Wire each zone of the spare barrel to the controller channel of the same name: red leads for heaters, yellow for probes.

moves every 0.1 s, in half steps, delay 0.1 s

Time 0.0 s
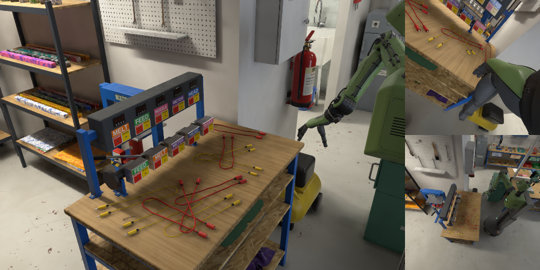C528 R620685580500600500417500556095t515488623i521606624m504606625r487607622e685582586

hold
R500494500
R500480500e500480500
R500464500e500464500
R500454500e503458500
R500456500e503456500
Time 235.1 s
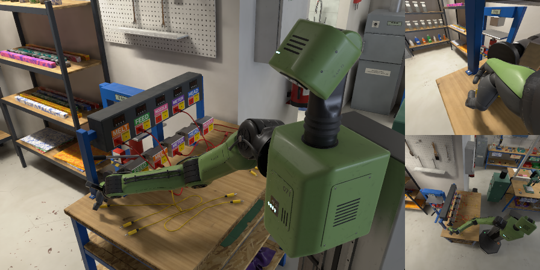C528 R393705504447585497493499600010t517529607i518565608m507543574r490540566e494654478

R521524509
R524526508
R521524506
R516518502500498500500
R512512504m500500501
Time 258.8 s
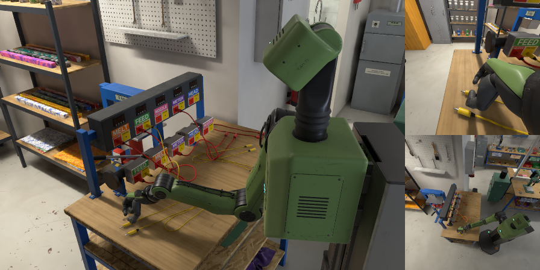C528 R428705480458586472445500583009t517529606i518564608m507544574r490540566e534677465

hold
R500500500500500500500
hold
R500508503
R501516506
R499524507
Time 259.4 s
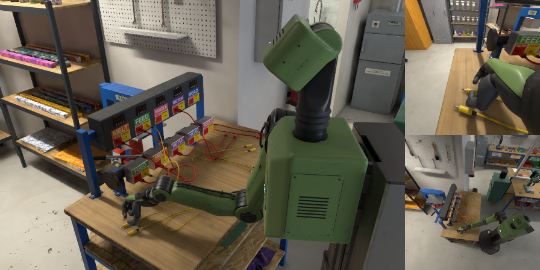C528 R428706480458586472444500583009t517529606i518564608m507544574r490540566e535677464

R499526507
R501524506
R500518503
R500510500
hold
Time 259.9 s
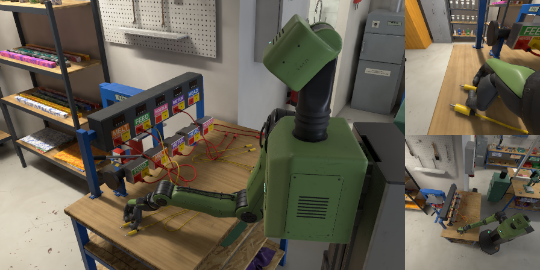C528 R428712482458586472444500583009t517529606i518564608m507544574r490540566e535677464

hold
R500502500
Rt501504501i501496500
Ri501495500
Rt500504500i500495500
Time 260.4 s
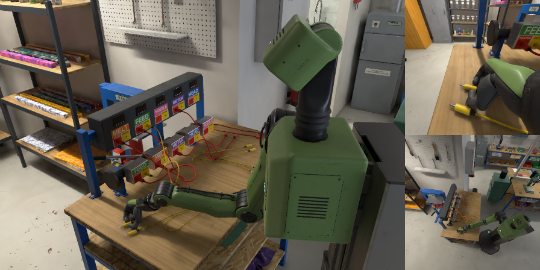C528 R428712482458586472444500583007t518531606i518562608m507544574r490540566e535677464

Ri500495500
Rt499502500i500495500
Rt500498500i500499500
Rt500505497i501494496m500500499r500500499
Rt501512494i502488493m500500497r500500497
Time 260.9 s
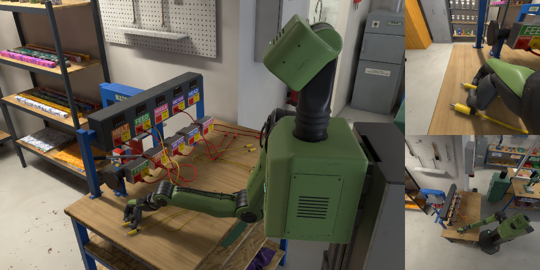C528 R428712482458586472444500583003t518532607i518557608m507544574r490540566e535677464

R500500500t501514493i502487492
R503488500t501508496i502492496m500500497r500500497
R507476501t501506498i501493497m500500497r500500497
R507466501502502501500t501506497m500500497
R510462500m500500497r500500497
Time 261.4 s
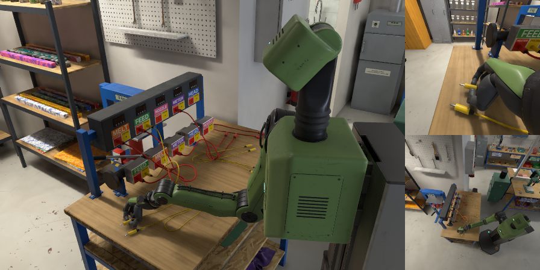C528 R429709482458586472445500583001t517534606i520556608m507544569r490540561e536678464

R508466499500502500500m500500497r500501497
R506474499
R503486500m500500497r500501498
R500494500500500500500
Rm500501498r500501498
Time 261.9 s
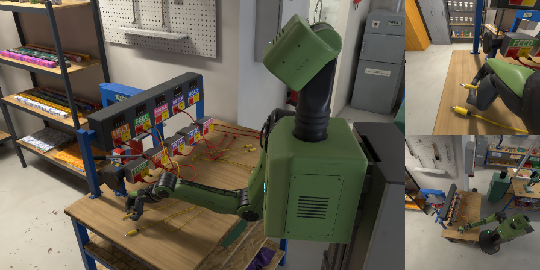C528 R430703482457586473446499584001t517534606i519556608m507544565r490542557e537677465

hold
R504498498498502499500t501508496i502492495r500501499
R525488484492506497500t501511494i502489493
R553476468486512492500m500500499
R576464461480520490500t501512494i500488493
R589456461477526490500t503515492i498486492
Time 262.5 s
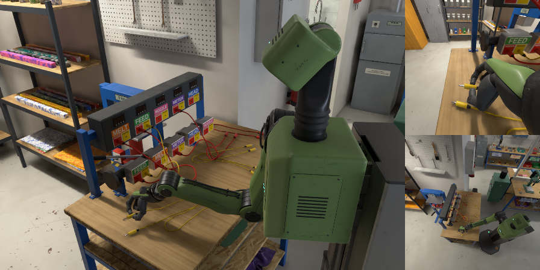C528 R435700479459586471450505586001t516534606i524555608m507545563r490543556e540678465

R596452468475532490500t505517490i498485491
R598452475475540490500t505520488i500483488
R594452484475544493500t505522486i503481485
R587456492478546496500t505524484i504479483
R572464498484540498500t505525483i505478482
